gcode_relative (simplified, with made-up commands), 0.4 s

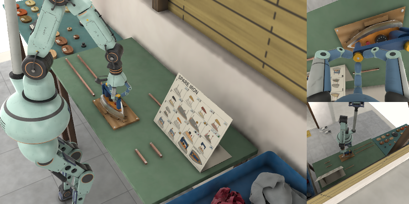R 279 -193 130, 0 0 -100, 71 70 0, 29, tips 0 -22 132, 19 11 133, -20 12 133. Base. Camera -293 -1497 1246, 40 67 -63, 86 -51 0

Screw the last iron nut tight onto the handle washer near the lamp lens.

G91 G1 X0.0 Y0.0 Z0.0 A0.1 B0.0 C47.7 S28.3
